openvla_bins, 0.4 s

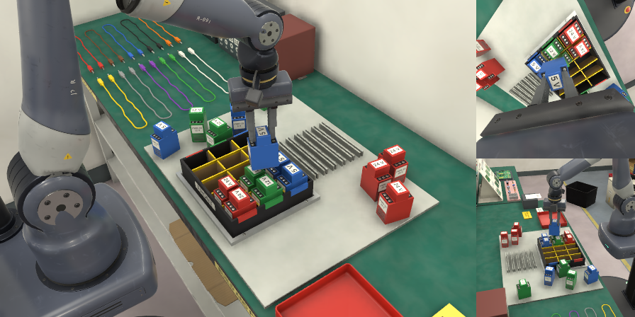R 47 -50 916, 7 76 65, -98 16 -8, 27. Base. Camera 756, -7 -76 -65

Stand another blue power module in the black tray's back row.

135 98 168 124 80 86 0 128 128 128
